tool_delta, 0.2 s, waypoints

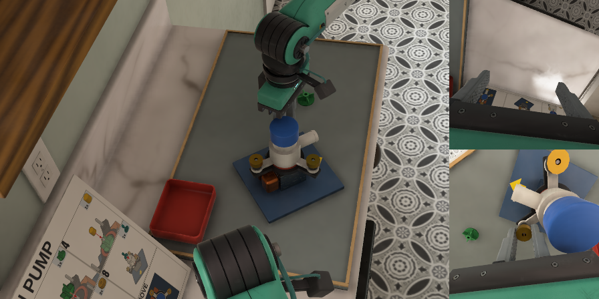R 27 866 744, 0 100 0, -53 0 -85, 24. L -46 770 288, 0 100 0, -11 0 -99, 110. Base. Camera 980, -8 78 62, 99 10 0

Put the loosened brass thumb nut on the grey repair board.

R501500499500500444476 L500500500500500500500 B500500500
